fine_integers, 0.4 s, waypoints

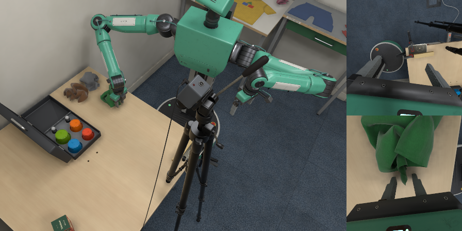R 413 -380 21, -1 0 -100, -99 16 1, 38. L 409 318 441, -1 0 -100, 89 -46 0, 110. Base. Camera 1292 260 1418, -56 -17 -81, -43 90 11
41252,-37996,2144,20303,-23904,-110,3796,40859,31814,44079,26837,16309,-107,11000,0,0,0

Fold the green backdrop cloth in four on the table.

41261,-38001,1538,20300,-23918,-94,3796,40869,31806,44077,26844,16315,-126,11000,-18,14,-6
